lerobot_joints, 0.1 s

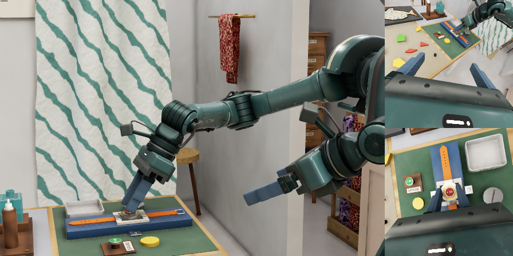R joints 63 39 -66 93 -133 74 47, 601 -191 50, 53 4 -85, 7 -100 0, 33. L joints 15 38 -11 138 -119 70 3, 413 112 161, 55 -69 -48, -75 -65 8, 110. Torso joints 387. Base. Camera 770 961 433, -25 -95 -19, -97 26 -1
{"right_j1.pos": 63.5, "right_j2.pos": 39.1, "right_j3.pos": -66.2, "right_j4.pos": 93.4, "right_j5.pos": -133.0, "right_j6.pos": 74.2, "right_j7.pos": 46.7, "right_grip.pos": 30, "left_j1.pos": 15.0, "left_j2.pos": 37.8, "left_j3.pos": -10.9, "left_j4.pos": 138.4, "left_j5.pos": -119.5, "left_j6.pos": 70.2, "left_j7.pos": 2.7, "left_grip.pos": 100, "t1.pos": 387.5, "forward.pos": 0.0, "left.pos": 0.0, "turn_left.pos": 0.0}

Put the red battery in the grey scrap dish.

{"right_j1.pos": 63.0, "right_j2.pos": 39.0, "right_j3.pos": -66.4, "right_j4.pos": 93.1, "right_j5.pos": -133.5, "right_j6.pos": 73.6, "right_j7.pos": 46.8, "right_grip.pos": 30, "left_j1.pos": 15.0, "left_j2.pos": 37.8, "left_j3.pos": -10.9, "left_j4.pos": 138.4, "left_j5.pos": -119.4, "left_j6.pos": 70.2, "left_j7.pos": 2.7, "left_grip.pos": 100, "t1.pos": 387.5, "forward.pos": -0.2, "left.pos": 0.0, "turn_left.pos": 0.0}
